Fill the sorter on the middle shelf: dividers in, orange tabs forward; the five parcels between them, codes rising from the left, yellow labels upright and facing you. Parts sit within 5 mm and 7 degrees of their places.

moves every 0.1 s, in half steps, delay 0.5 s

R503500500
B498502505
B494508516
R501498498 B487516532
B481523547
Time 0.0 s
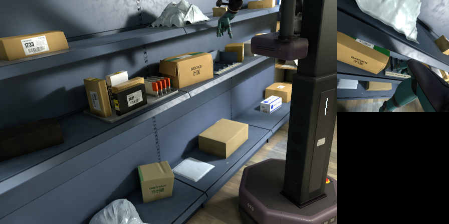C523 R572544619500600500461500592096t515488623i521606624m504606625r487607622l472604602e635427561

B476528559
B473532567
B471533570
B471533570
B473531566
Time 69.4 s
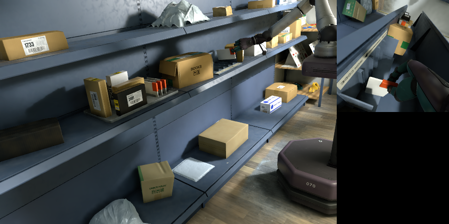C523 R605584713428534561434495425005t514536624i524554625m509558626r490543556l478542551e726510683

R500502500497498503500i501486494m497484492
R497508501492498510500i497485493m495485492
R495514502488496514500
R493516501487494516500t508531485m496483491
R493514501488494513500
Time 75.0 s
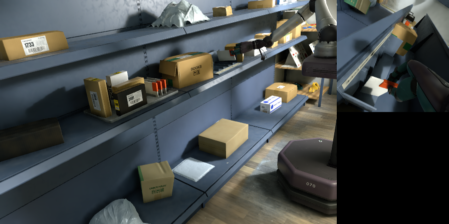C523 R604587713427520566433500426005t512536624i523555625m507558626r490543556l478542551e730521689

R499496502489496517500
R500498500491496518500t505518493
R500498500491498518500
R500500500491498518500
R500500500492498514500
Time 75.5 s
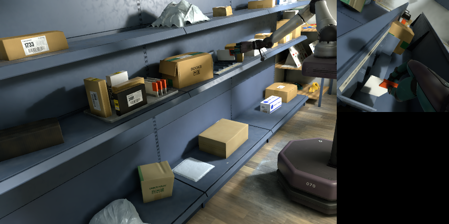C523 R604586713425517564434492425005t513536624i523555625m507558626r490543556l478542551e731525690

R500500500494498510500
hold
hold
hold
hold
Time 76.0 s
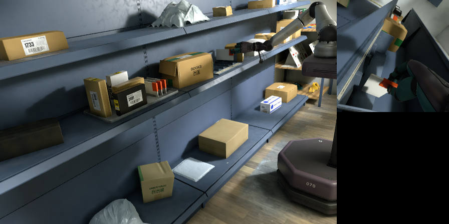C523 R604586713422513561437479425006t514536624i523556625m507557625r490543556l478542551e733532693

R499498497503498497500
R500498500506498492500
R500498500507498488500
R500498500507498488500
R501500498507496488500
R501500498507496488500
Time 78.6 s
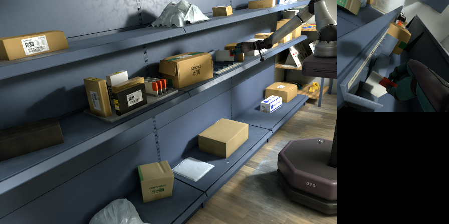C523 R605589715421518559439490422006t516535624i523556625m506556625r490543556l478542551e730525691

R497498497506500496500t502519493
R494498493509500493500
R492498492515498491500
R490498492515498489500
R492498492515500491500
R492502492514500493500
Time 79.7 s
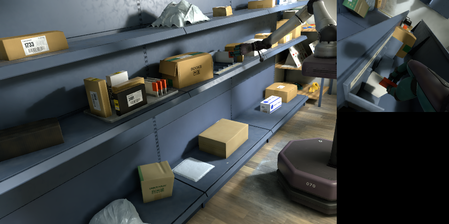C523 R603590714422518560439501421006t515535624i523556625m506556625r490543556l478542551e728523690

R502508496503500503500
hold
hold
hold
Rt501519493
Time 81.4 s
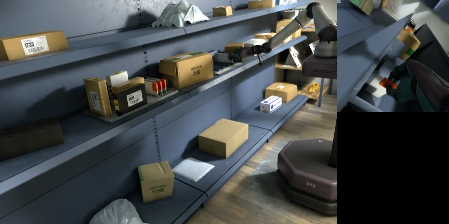C523 R602594714422510561439504421016t515530624i523562625m506561625r490543556l478541551e728530693

Rr500500502l500500502
hold
Rr500499501
Rr500499501
hold
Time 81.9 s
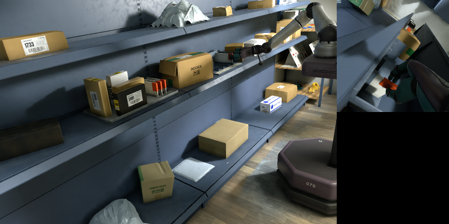C523 R602594714422510561439504421019t515529624i523564625m506564625r490542564l479539558e728530693

Rr500500501
R510498491t500503499m500498499
R523496481t500508498i500497499m500496498r500500499l501500499
R536492470t500503500i500499500m500499500r500499500l501500500
R546486463t500506499i500498500m500498500r500500499l500500499
R557478452499500502500t501508498i499496499m500496499r500500497l500500497
R570468440497500503500t500496501i500500501m500501501r500500501l500500501
R579462429
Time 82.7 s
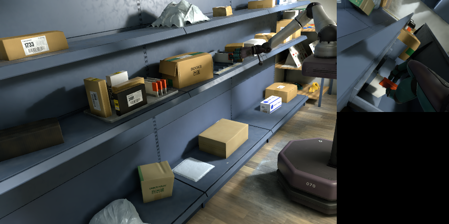C523 R603594713422510561439504421018t515531624i523564625m506563625r490541566l478539559e729530693

R586458423497500503500t499492502i501503501m500504501r500500502l500500502
R577460428497500503500
R564468440497500503500
R543478457
R525488476
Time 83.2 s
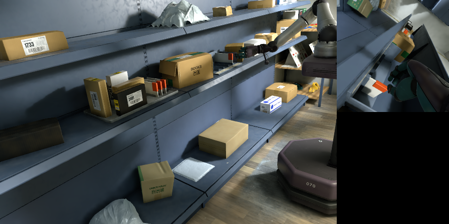C523 R614590705422510561439503421009t516537623i523561625m506560625r490540565l479539558e740524687

R511494489
hold
hold
hold
R500502496501498498500
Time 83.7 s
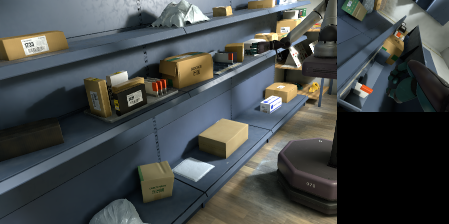C523 R627584692422510561438500421017t515531624i524563625m506563625r490540566l479539559e750517679

R496506490505496493500
R488516482510492487500e483490504
R484526472517488479500e470482505
R478536463526482469500e457474504
R476546453533476462500
R476552447542472455500
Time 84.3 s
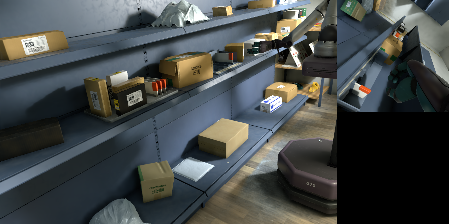C523 R627584691421510561439501421017t515531624i524563625m506563625r490540566l479539559e750516678

R478558443551466450500
R484558444560462444500
R489556448568456439500
R495548455576454436500
R497536464585450435500e392428447
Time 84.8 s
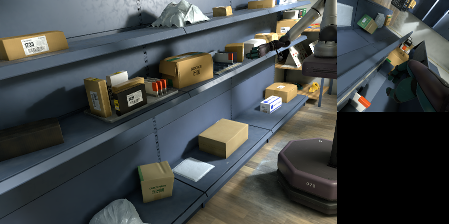C523 R623591684417517553453528416017t515531624i524563625m506563625r490540566l479539559e742511679

R502520475593446437500
R502500484599444439500
R503484493600444440500
R510486502597450443500
R521500513587458445500e412472445
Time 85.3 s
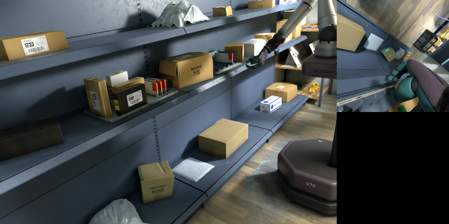C523 R620603674413531539498576435017t515531624i524563625m506563625r490540566l479539559e721497673

R527510524581464449500e411490464
R524510531579468455500e410502472
R515504532579468461500e408510475
R508498529576468467500e408518477
R497492523573468474500e406522476
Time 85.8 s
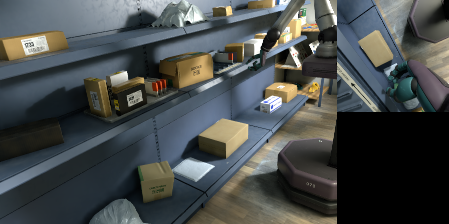C523 R622603672416544532547588502017t515531624i524563625m506563625r490540566l479539559e703486659

R488486514569466479500e407524475
R479480504566466486500e408526471
R473476493561464493500e414526467
R468472483557464498500e422526464
R465468475551464502500e432524461
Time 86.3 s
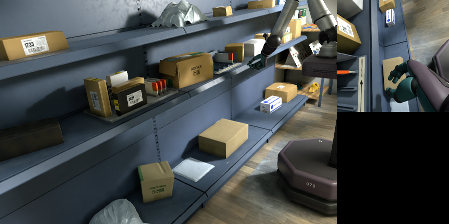C523 R625604679421548538561556556017t515531624i524563625m506563625r490540566l479539559e685487653

R465468470544466503500e440522462
R468470467537468504500e448518463
R472474467531472504500e455516467
R478478469526478504500e464514472
R482482475519482506500e474512479
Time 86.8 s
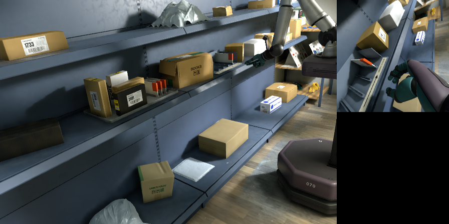C523 R618599678414538536546522586017t515531624i524563625m506563625r490540566l479539559e669492647

R490488483513488505500e482510486
R496492490
hold
hold
R502498501
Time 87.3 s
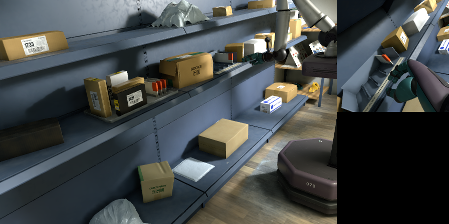C523 R612594671408529526528503596017t515531624i524563625m506563625r490540566l479539559e660495640

hold
hold
hold
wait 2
R504500502
hold
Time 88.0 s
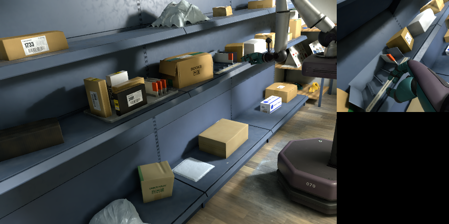C523 R611593670407526524525500597017t515531624i524563625m506563625r490540566l479539559e659496639

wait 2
R488498514
R472498527501500498500
R461498538
R461498538
R474498526
hold
R498498506
hold
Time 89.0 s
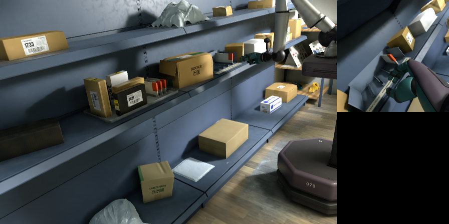C523 R608593673407527524525500597017t515531624i524563625m506563625r490540566l479539559e659496640

hold
R502498501
B500502500
B500507500
B499515500
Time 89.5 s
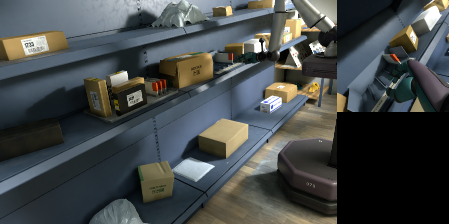C523 R604593677407527524525500597017t515531624i524563625m506563625r490540566l479539559e660496641

B498524500
B498532499
B497540499
B497546499
B497552500
B496557500
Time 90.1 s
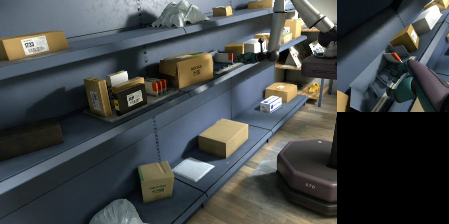C523 R601593673407527524525500597017t515531624i524563625m506563625r490540566l479539559e656496637

B496562499
B496566499
B496569499
B495571499
B495572499
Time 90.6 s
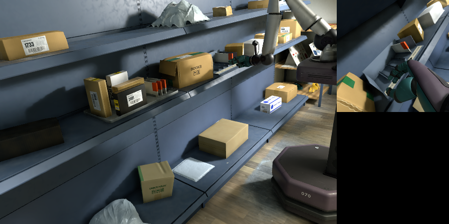C523 R584593653407527525525500597017t515531624i524563625m506563625r490540566l479539559e640496617

B495572499
B495571499
B495570499
B496567499
B496563499
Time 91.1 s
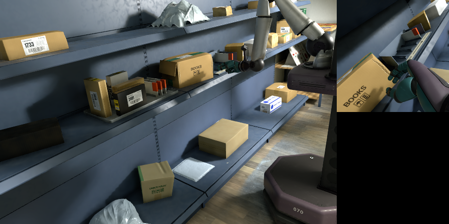C523 R561593625407527525526500597017t515531624i524563625m506563625r490540566l479539559e617496589

B496558499
B496553499
B497547499
B498540500
B498533500
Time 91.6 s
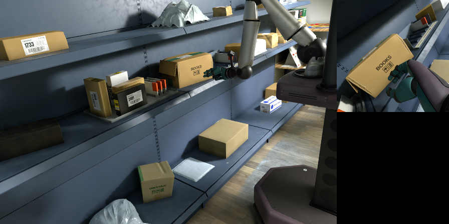C523 R538593597407527525526500596017t515531624i524563625m506563625r490540566l479539559e593496561

B498526500
B499518499
B499509500
hold
hold
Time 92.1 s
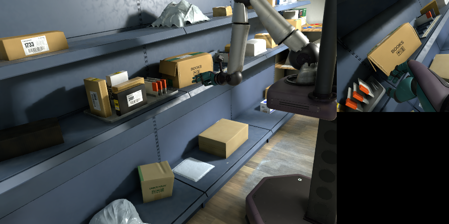C523 R523593579407527526526500596017t515531624i524563625m506563625r490540566l479539559e578496542

hold
hold
R488498504500504500500
R473498509500510500500
R450498517500518500500
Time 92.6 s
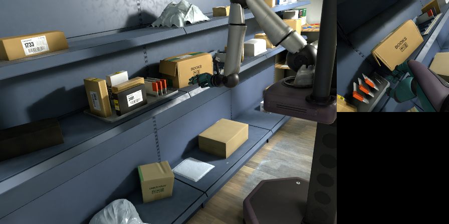C523 R520593575407527526527500596017t515531624i524563625m506563625r490540566l479539559e575496539

R432498520500524500500
R414498528500530500500
R402498530499532502500
R405500529499532502500
R415498524499530502500
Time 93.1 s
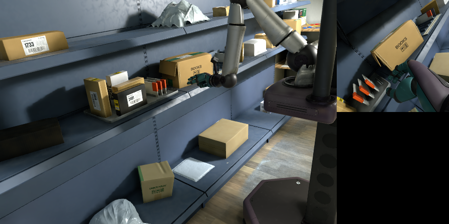C523 R516593576408527530531500595017t515531624i524563625m506563625r490540566l479539559e574496538

R435498522500524500500
R453498516500518500500
R473498509
R488498504
hold
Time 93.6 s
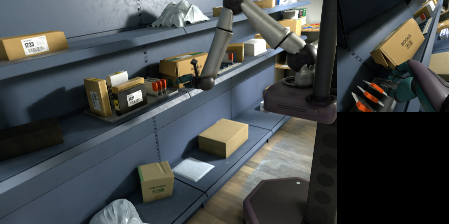C523 R498593583416527548550500587017t515531624i524563625m506563625r490540566l479539559e566503536

hold
hold
R490502509
R476506516
R470508521
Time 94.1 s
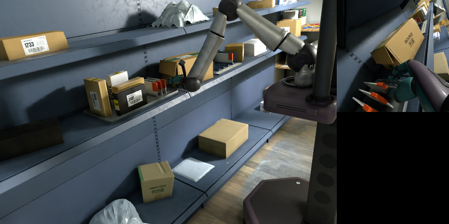C523 R492593585421527555557500582017t515531624i524563625m506563625r490540566l479539559e563507536

R472508521
R477506519
R481504516
R487502512
R493502506501500498500
hold
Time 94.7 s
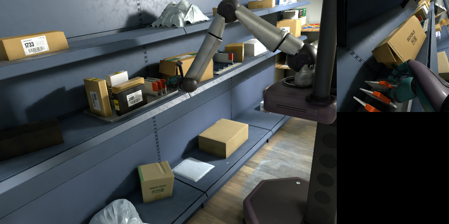C523 R487594588421527555557500582017t515531624i524563625m506563625r490540566l479539559e561510537

hold
hold
Rt500506500i500495500m500495500
hold
Ri500494500
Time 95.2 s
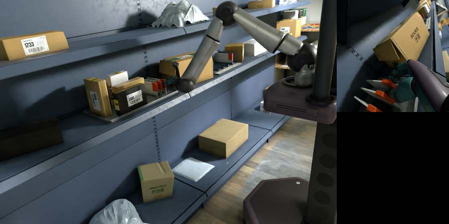C523 R484595590421527555557499582017t515531624i524563625m506563625r490540566l479539559e560512538

Rt500501500i500498500m500495500
Ri500499499m500495500
Rt500502499i499498499m500499500
Rt501511496i499494498m500498498
Rt502520493i498491497m500495496r500500497l501500497
Rt502524491i498488496m499491495
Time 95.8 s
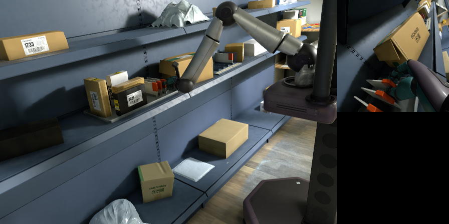C523 R484595590421527555557499582009t515534625i524559626m506558625r490540566l479539559e560512538

hold
Rt502522492r500500497l501500497
hold
Rr500500497
Rr500500497l500500498
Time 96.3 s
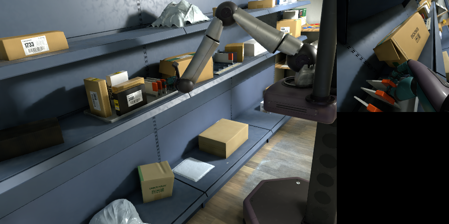C523 R484595590421527555557499582006t515536624i524558625m506557625r490540564l479539557e560512538

hold
hold
R503484499501500503500r499501498l500501499
R504470500502500505500
R512462498504498506500
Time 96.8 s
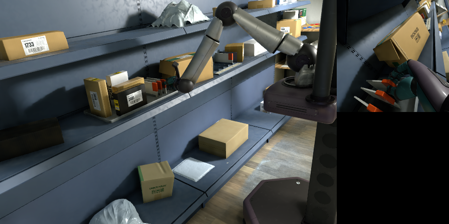C523 R484595590421527555557499582006t515536624i524557625m506557625r491540560l479539554e560512538

R523466496i497488495r500501499l500501499
R548472493503494503500
R573478488501490503500
R601482484501486503500t503521492r500501499l500501499
R622486480501484503500
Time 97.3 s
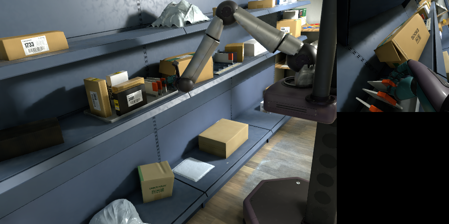C523 R485592590420525555557499582006t515536624i524557626m506557625r490541557l479540552e561510537

R634492476499484502500
R641496476500484500500
R640500482500486500500
R639500491500488500500
R634500504499492502500
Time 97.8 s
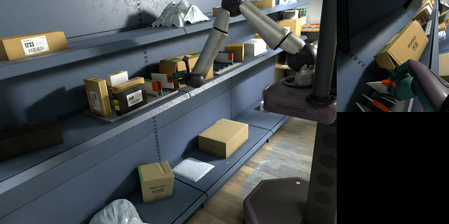C523 R499587587416523550551499586006t514536624i523557625m506557625r490542556l478542551e568501537

R632500516
R629498532499500502500
R629496545499504502500
R627496555500508500500
R625496565502510501500
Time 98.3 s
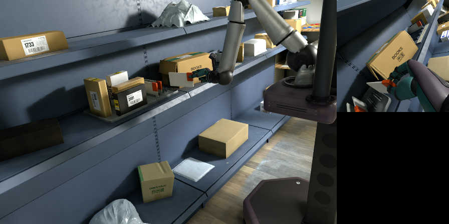C523 R526587584412523541542499591006t514536624i523557625m506557625r490542556l478542551e578493538

R623496570502512501500
R621496574499514502500
R621496576499514502500
R621496576500514500500
R620496578500514500500e545504539
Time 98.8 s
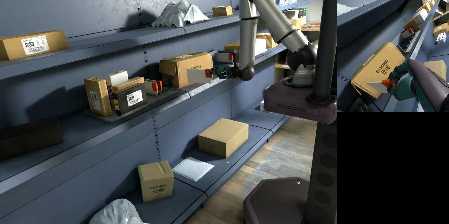C523 R552587593413523543545499590006t514536624i523557625m506557625r490542556l478542551e586491545

R615496580500514500500
R602496584500514500500
R588496587500512500500
R572496591500510500500
R557496596498510499500
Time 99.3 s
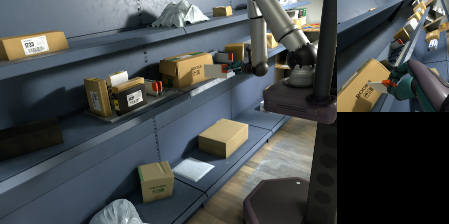C523 R576586608417522551552500585006t514536624i523557625m506557625r490542556l478542551e595491554

R541494609499508497500
R528494619499506497500
R517492631499506497500e504518523
R508492637497504497500e500522526
R501492638497504497500e497528529
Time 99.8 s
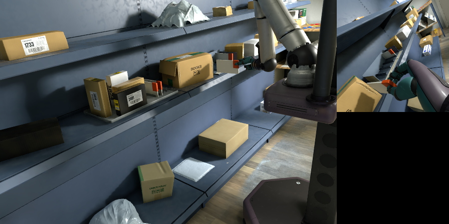C523 R593586626421523557559500581006t514536624i523557625m506557625r490542556l478542551e603492560

R497492639e499532536
R494492640497504497500
R494494640
R492494639497502497500
R492494639497502497500
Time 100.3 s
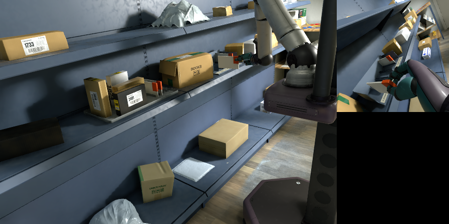C523 R597585652423525559561500579006t514536624i523557625m506557625r490542556l478542551e605496565

R493494637
R492498628497502497500
R495500605e507558542
R494500579497502497500i498487495r499501500
R496498548
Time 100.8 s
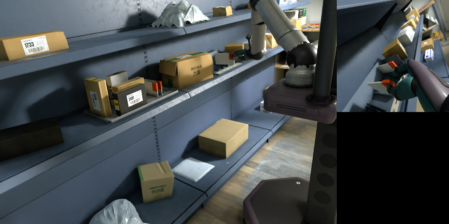C523 R596584681425528560562500578006t514536624i523557625m506557625r490542556l478542551e606505574

hold
hold
hold
hold
hold
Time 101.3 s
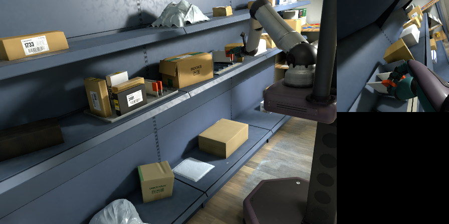C523 R595585702426530560563500578006t514536624i524557625m506557625r490543556l478542551e608515582

hold
R500498496
R498498495
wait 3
R497502497499500504500
R493506495496498509500
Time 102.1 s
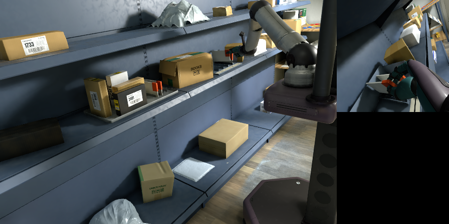C523 R595585703426531560563501578006t514536624i524557625m506557625r489543556l478542551e608515582

R493512495496498509500
R495516496496498509500
R495518496
R497518497
R499514497
R499506497500500500500
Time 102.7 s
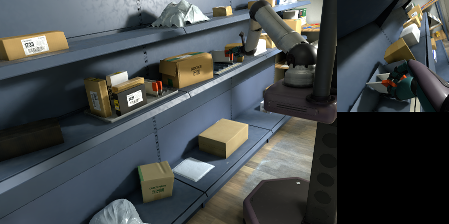C523 R594585702425529559563503578006t514536624i524557625m506557625r489543556l478542551e609516583

hold
hold
R498504499504500501500
R497512501507498505500
R497518501510498508500
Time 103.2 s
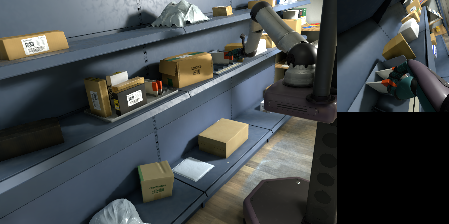C523 R593589702424528558562506578006t514536624i524557625m506557625r489543556l478542551e610518584

R500520500510500508500t504520492i497486494
R501516498508500507500
R501516498506500507500m500492496
hold
hold
